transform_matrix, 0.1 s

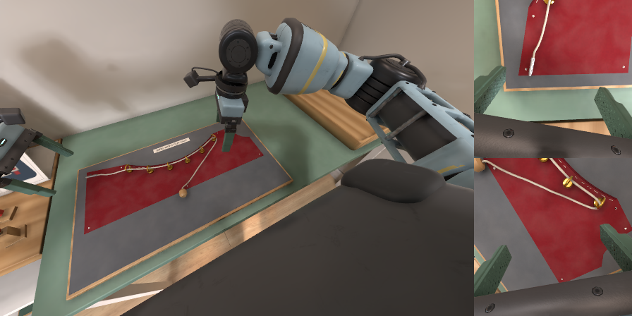R 515 -150 133, 5 20 -98, 96 -28 -1, 110. L 606 269 109, -5 -27 -96, -97 24 -1, 110. Base. Camera 207 -34 448, 53 -28 -80, -46 -89 0
right matrix: 0.272 0.961 0.050 0.515 0.940 -0.277 0.199 -0.150 0.205 -0.007 -0.979 0.133; gripper: 0.110
left matrix: -0.229 -0.972 -0.055 0.606 -0.933 0.235 -0.271 0.269 0.277 -0.011 -0.961 0.109; gripper: 0.110
base: 0.000 0.000 0.000

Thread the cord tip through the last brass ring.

right matrix: 0.272 0.961 0.050 0.515 0.940 -0.277 0.198 -0.150 0.204 -0.007 -0.979 0.133
left matrix: -0.231 -0.971 -0.054 0.597 -0.938 0.237 -0.253 0.270 0.258 -0.007 -0.966 0.116
